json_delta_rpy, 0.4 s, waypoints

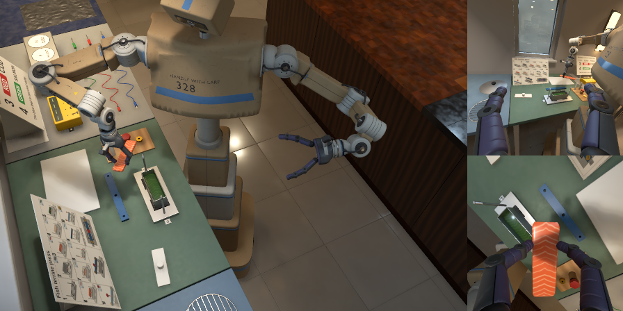R 243 -316 211, 9 12 -99, -20 -97 -14, 37, tips 0 -27 145, 0 27 146. L 348 301 448, 17 -97 -14, -96 -20 19, 126, tips 0 75 146, 0 -74 147. Base. Camera 1225 161 1528, -62 -2 -78, -7 100 3

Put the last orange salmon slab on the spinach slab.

{"right": {"position": {"x": 29.3, "y": 104.7, "z": -17.5}, "rotation": {"roll": -2.2, "pitch": -11.5, "yaw": 34.1}, "grip": 0.17, "thumb": {"thumb_x": 0.0, "thumb_y": 18.0, "thumb_z": -6.0}, "index": {"index_x": 0.0, "index_y": -27.6, "index_z": -10.5}}, "left": {"position": {"x": 0.7, "y": 1.8, "z": -0.3}}, "base": {"forward": 0.0, "left": -0.1, "turn_left": 0.0}}
